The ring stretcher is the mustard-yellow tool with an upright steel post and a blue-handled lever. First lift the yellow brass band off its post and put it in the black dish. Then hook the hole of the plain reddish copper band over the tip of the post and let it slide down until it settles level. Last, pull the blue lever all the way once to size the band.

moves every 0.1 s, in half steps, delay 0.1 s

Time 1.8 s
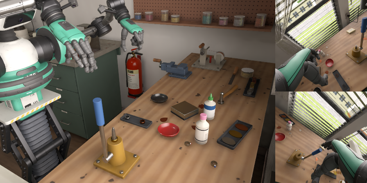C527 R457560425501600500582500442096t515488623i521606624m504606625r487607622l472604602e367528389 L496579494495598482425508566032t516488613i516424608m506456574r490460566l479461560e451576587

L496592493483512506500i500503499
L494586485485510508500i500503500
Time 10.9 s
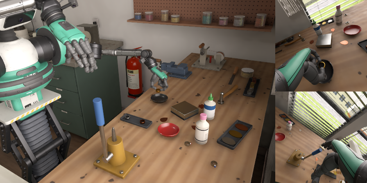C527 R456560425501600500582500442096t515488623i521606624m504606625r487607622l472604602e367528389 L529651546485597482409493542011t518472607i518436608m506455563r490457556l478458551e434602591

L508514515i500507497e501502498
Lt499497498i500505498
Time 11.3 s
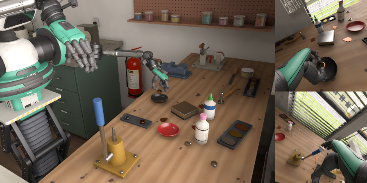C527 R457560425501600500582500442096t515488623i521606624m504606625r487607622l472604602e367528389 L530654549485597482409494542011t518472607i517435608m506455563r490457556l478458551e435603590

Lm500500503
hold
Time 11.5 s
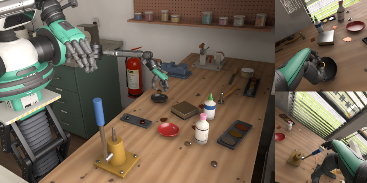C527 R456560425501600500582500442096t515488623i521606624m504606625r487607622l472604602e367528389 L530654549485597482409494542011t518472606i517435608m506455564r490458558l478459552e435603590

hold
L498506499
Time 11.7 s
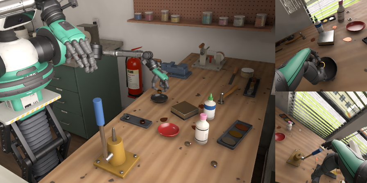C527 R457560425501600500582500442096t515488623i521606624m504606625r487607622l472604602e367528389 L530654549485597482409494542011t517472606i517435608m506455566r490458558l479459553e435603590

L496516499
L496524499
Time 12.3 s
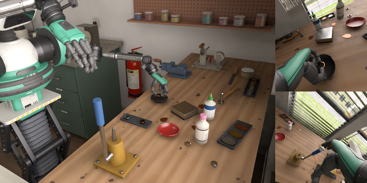C527 R456560425501600500582500442096t515488623i521606624m504606625r487607622l472604602e367528389 L529661548485597482409493542011t517472606i517435608m506455566r490458558l479459553e434605590

L500518500t500499499m500501501r500500501l500500501
L500512500500500500500i501502499
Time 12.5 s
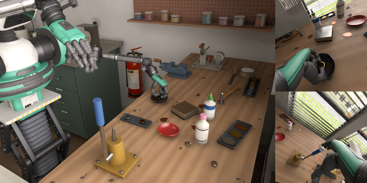C527 R457560425501600500582500442096t515488623i521606624m504606625r487607622l472604602e367528389 L529664548486597482409494541011t517472606i517435608m506455566r490458558l479459553e434606589

Lt500501500i500499500m500499500r500500499l500500499
L500500500m500499499r500500499l500500499
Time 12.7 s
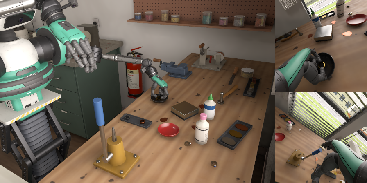C527 R456560425501600500582500442096t515488623i521606624m504606625r487607622l472604602e367528389 L529665548485597482409494542011t518472606i518435608m506456567r490458559l479459554e434606589

Lt499502500i499498500
Lt500501500i500497500m500501503r500500502l500500502
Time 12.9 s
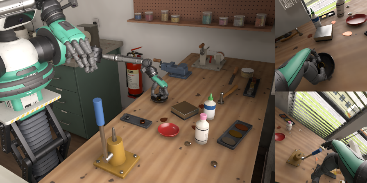C527 R457560425501600500582500442096t515488623i521606624m504606625r487607622l472604602e367528389 L529665548485597482409494542012t518473606i517435608m506455566r490458558l478459553e434606589

Li500498499m500501505r500500503l500500503
Lm500500506r500500504l500501503
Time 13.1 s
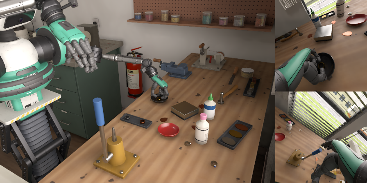C527 R456560425501600500582500442096t515488623i521606624m504606625r487607622l472604602e367528389 L529665548485597482409494541014t517473606i517433608m506456567r490458559l478459554e434606589

Lm500500505r499500503l500500503
Ll500500502
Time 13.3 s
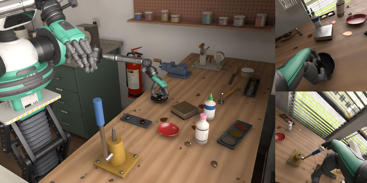C527 R456560425501600500582500442096t515488623i521606624m504606625r487607622l472604602e367528389 L529665548485597482409494541014t517473606i517432608m506456571r490458562l478460556e434606589

Li500501500m500501502r500500502l500500502
Lr500500502
L500492500m500500501
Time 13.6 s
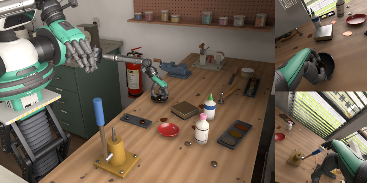C527 R456560425501600500582500442096t515488623i521606624m504606625r487607622l472604602e367528389 L529665548485597482409494541014t517473606i517433608m506456574r490458563l478460558e434606589

L500480500t500501500i500499500r500501501l501500501
L500462500t499504500i499495500r500501501
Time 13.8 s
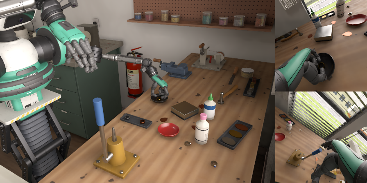C527 R457560425501600500582500442096t515488623i521606624m504606625r487607622l472604602e367528389 L529664548485597482409494541013t517473606i517433608m506457574r490458564l478460558e434606589

L500448498
L493438489r500501501l500501501e497480511
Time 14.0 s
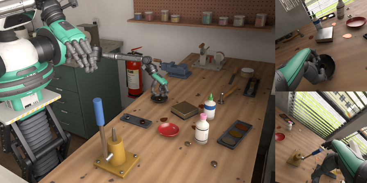C527 R457560425501600500582500442096t515488623i521606624m504606625r487607622l472604602e367528389 L529660548485597482409494541017t517476606i517430608m506456574r490459565l479460559e434605589

L485438473498502500500i500499500e495482512
L473456447498504499500
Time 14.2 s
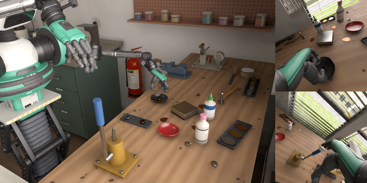C527 R457560425500600500582500442096t515488623i521606624m504606625r487607622l472604602e367528389 L528653547486597482409494541020t517477606i517428608m506456574r490460566l479461559e433603591

L459482424498504499500
L453496410496504499500
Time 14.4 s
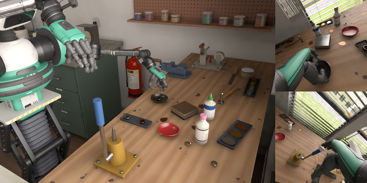C527 R456560425500600500582500442096t515488623i521606624m504606625r487607622l472604602e367528389 L525649540486597481410495543020t517477606i517428608m506456574r490460566l478461560e432603591

L452500407496504499500
L452500407496506499500e502500500
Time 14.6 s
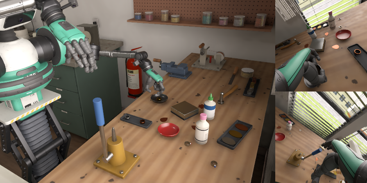C527 R456560425501600500582500442096t515488623i521606624m504606625r487607622l472604602e367528389 L520649530486597480410496544020t517477606i517428608m506456574r490460566l478461560e431604592

L452500407495506497500e508496498
L451502407
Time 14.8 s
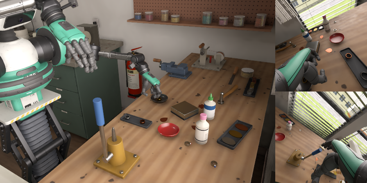C527 R456560425501600500582500442096t515488623i521606624m504606625r487607622l472604602e367528389 L515649520487597479411497546020t517477606i517428608m506456574r490460566l478461560e431604591

L453502409496504499500
L458516420496504499500
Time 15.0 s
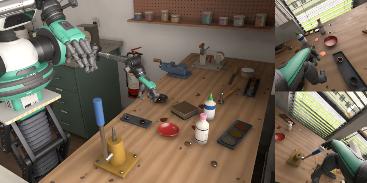C527 R456560425501600500582500442096t515488623i521606624m504606625r487607622l472604602e367528389 L510649510487597479412499547020t517477606i517428608m506456574r490460566l478461560e433603591

L465532434
L476534452
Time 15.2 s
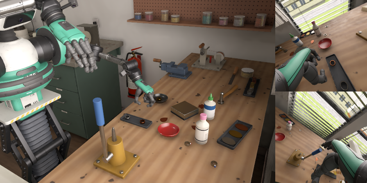C527 R456560425501600500582500442096t515488623i521606624m504606625r487607622l472604602e367528389 L505652501487597478412500548020t517477606i517428608m506456574r490460566l478461560e435604590

L487524470
L492514485
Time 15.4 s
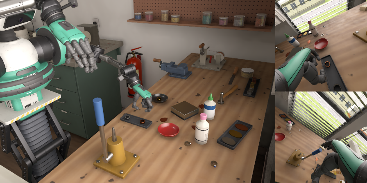C527 R456560425501600500582500442096t515488623i521606624m504606625r487607622l472604602e367528389 L503655497487597478412500548020t517477606i517428608m506456574r490460566l478461560e436605588

hold
hold
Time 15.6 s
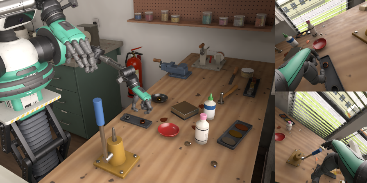C527 R457560425501600500582500442096t515488623i521606624m504606625r487607622l472604602e367528389 L503656496487597477412500548020t517477606i517428608m506456574r490460566l478461560e437606587

hold
hold
L501506496500500498500
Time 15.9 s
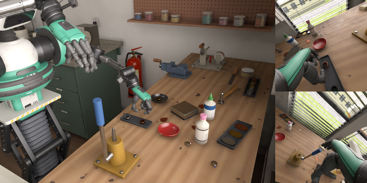C527 R456560425501600500582500442096t515488623i521606624m504606625r487607622l472604602e367528389 L502656496487597477412500548020t517477606i517428608m506456574r490460566l478461560e437606587

L504516491497500497500
L506524484497500495500
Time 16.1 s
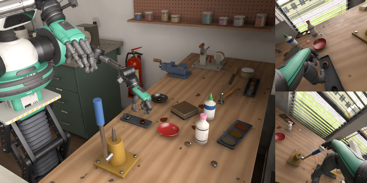C527 R456560425501600500582500442096t515488623i521606624m504606625r487607622l472604602e367528389 L503657495488597477413501548020t517477606i517428608m506456574r490460566l478461560e437607587

L506530482497500495500
L503530487
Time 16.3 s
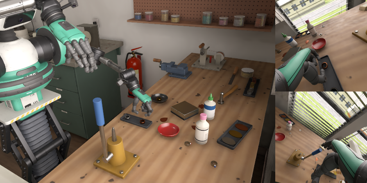C527 R456560425501600500582500442096t515488623i521606624m504606625r487607622l472604602e367528389 L503660494489597476413502548020t517477606i517428608m506456574r490460566l478461560e437608586

L501528496
L501524498
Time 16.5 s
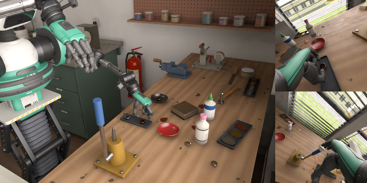C527 R457560425501600500582500442096t515488623i521606624m504606625r487607622l472604602e367528389 L504663492490596475413504548020t517477606i517428608m506456574r490460566l478461560e436611584

L502520500
hold
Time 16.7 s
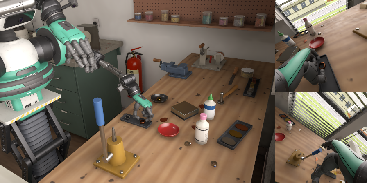C527 R456560425501600500582500442096t515488623i521606624m504606625r487607622l472604602e367528389 L504666492491596475413504548020t517477606i517428608m506456574r490460566l478461560e436612583

hold
hold
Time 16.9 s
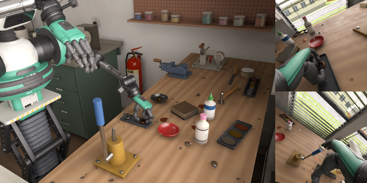C527 R456560425501600500582500442096t515488623i521606624m504606625r487607622l472604602e367528389 L504667492491596475413504549020t517477606i517428608m506456574r490460566l478461560e436613583

Lt501495500i501505500
hold
Li501505500
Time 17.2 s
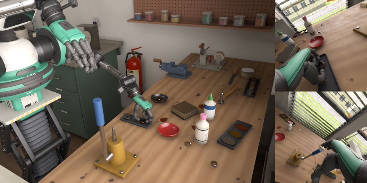C527 R456560425501600500582500442096t515488623i521606624m504606625r487607622l472604602e367528389 L504667492491596475413504548019t517477606i517429608m506456574r490460566l478461560e436613583

Li500505500
Li500505500
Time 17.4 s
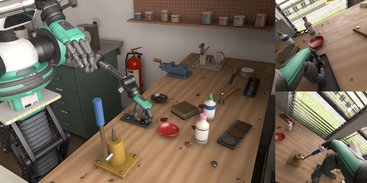C527 R456560425501600500582500442096t515488623i521606624m504606625r487607622l472604602e367528389 L504667492491596475413504548013t517473606i518433608m506456574r490460566l478461560e436613583

Lt500503500i500501500
Lt499500499i500501499m500500499r500500499l501500499
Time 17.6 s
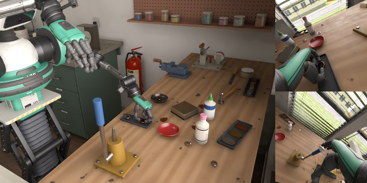C527 R456560425501600500582500442096t515488623i521606624m504606625r487607622l472604602e367528389 L504667492491596475413504548012t517473607i517435608m506456574r490460566l478461560e436613583

Lt500498498i501502498m500500497r500500497l501500498
L500498500t500495499i501505498l501500497
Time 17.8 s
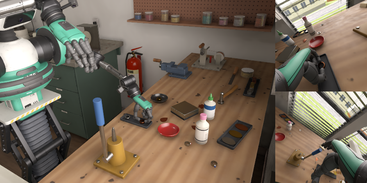C527 R456560425501600500582500442096t515488623i521606624m504606625r487607622l472604602e367528389 L504667492491596475413504548013t517474606i518435608m506456574r490460566l479461559e436613583

L500490500t500496499i500504499m500500497r500500497
L498482500i500505499m500500497r500500497l500500497
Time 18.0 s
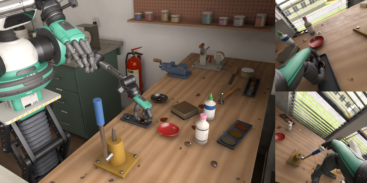C527 R456560425501600500582500442096t515488623i521606624m504606625r487607622l472604602e367528389 L504667492491596475413504548012t517473606i518436607m506456572r490460564l479461558e436613583

L498476500t501495498i501506498m500500497r500500497
L498474500i501507497m500500497r500500497l500499498
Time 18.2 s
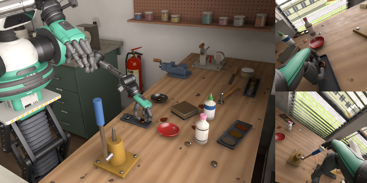C527 R457560425501600500582500442096t515488623i521606624m504606625r487607622l472604602e367528389 L504665492491596475413504548011t517472606i518436608m506456570r490460562l479461556e436612584

L500472500t500494498i501508497m500500497r500499497l501499498
L500478498
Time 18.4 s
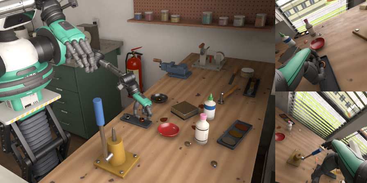C527 R456560425501600500582500442096t515488623i521606624m504606625r487607622l472604602e367528389 L504662492491596475413504548011t518472606i518436608m506456568r490460560l479461555e436611584

Lm500500497r500499498l500499498
hold
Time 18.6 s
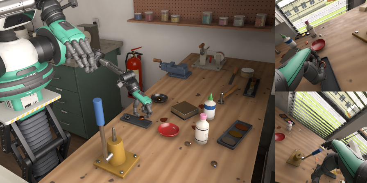C527 R456560425501600500582500442096t515488623i521606624m504606625r487607622l472604602e367528389 L504660492491596475413504548011t518472607i518436608m506456567r490460559l479460553e437610585

hold
L500488498m500499498r500499498l500499499
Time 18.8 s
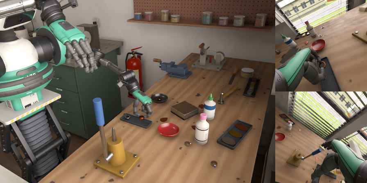C527 R456560425501600500582500442096t515488623i521606624m504606625r487607622l472604602e367528389 L504660492491596475413504548011t518472607i518436608m506456565r490459558l479459552e437610585

L498476492
L492460475500504500500
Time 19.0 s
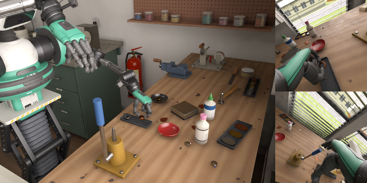C527 R457560425501600500582500442096t515488623i521606624m504606625r487607622l472604602e367528389 L504658492491596475413504548011t518472607i518436608m506456564r490459557l478459552e438609585

L484448459500506500500r499498499l500500499
L477442440500508500500
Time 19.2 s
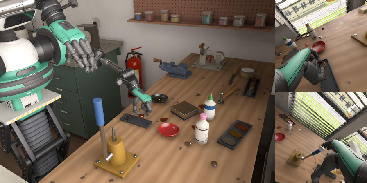C527 R456560425501600500582500442096t515488623i521606624m504606625r487607622l472604602e367528389 L503653488490596475413504550011t518472607i518436608m506455563r490458556l478458551e440609583

L473444424500512500500
L472444418500514500500
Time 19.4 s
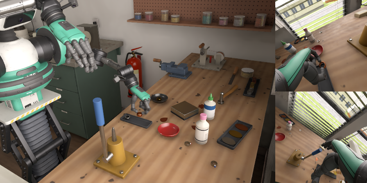C527 R456560425501600500582500442096t515488623i521606624m504606625r487607622l472604602e367528389 L501649483490596475414504552011t518472607i518436608m506455563r490457556l478458551e442609582

L469444417500514500500
L469442417498514500500
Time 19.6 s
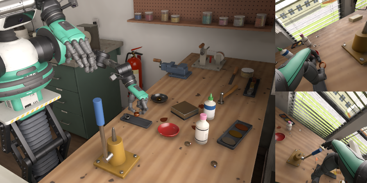C527 R456560425501600500582500442096t515488623i521606624m504606625r487607622l472604602e367528389 L498643475489596476417504556011t518472607i518436608m506455563r490457556l478458551e447611576

L470442419498514499500
L470444419498514499500
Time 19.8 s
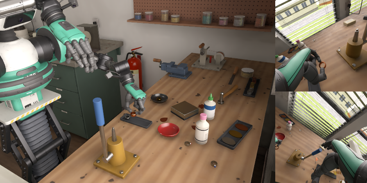C527 R457560425501600500582500442096t515488623i521606624m504606625r487607622l472604602e367528389 L495637466487596477420504560011t518472607i518436608m506455563r490457556l478458551e451614569

L472446418500514500500
L471450416500512500500
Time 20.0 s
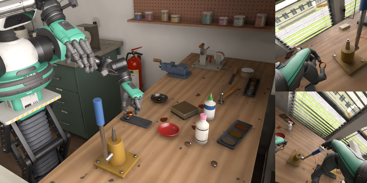C527 R456560425501600500582500442096t515488623i521606624m504606625r487607622l472604602e367528389 L490629455486596477424505565011t518472607i518436608m506455563r490457556l478458551e457616555

L469456415498510500500
L470470419498506500500
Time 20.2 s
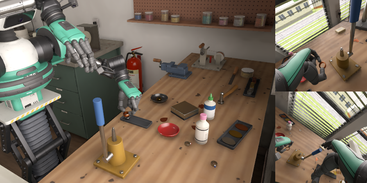C527 R456560425501600500582500442096t515488623i521606624m504606625r487607622l472604602e367528389 L488625448486596478426505568011t518472607i518436608m506455563r490457556l478458551e459617550

L474480428500504500500
L481490447
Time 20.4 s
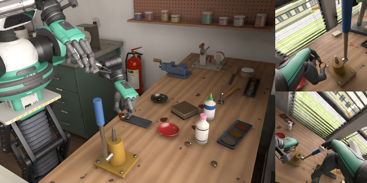C527 R457560425501600500582500442096t515488623i521606624m504606625r487607622l472604602e367528389 L485622439485596478428505570011t518472607i518436608m506455563r490457556l478458551e461617541

L488496468
L495498487
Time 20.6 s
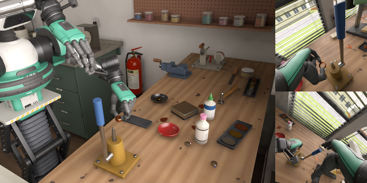C527 R456560425501600500582500442096t515488623i521606624m504606625r487607622l472604602e367528389 L483621432485596479429504570011t518472607i518436608m506455563r490457556l478458551e462617534

hold
hold
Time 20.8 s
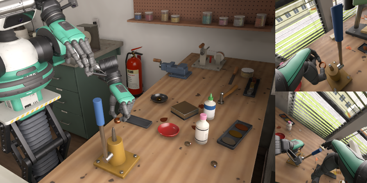C527 R456560425501600500582500442096t515488623i521606624m504606625r487607622l472604602e367528389 L482621430485596478429504570011t518472607i518436608m506455563r490457556l478458551e462617533

hold
hold
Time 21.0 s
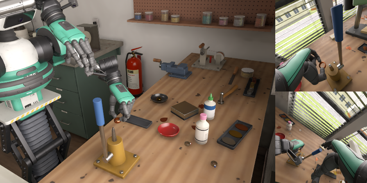C527 R457560425501600500582500442096t515488623i521606624m504606625r487607622l472604602e367528389 L482621431485596478429505570011t518472607i518436608m506455563r490457556l478458551e462617533

L492500492
L484502483
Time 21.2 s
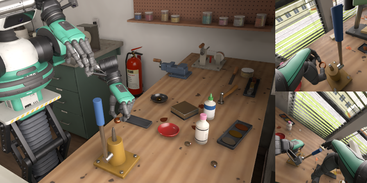C527 R456560425501600500582500442096t515488623i521606624m504606625r487607622l472604602e367528389 L482621431485596478429505570011t518472607i518436608m506455563r490457556l478458551e462617533

L481506480
L481510482
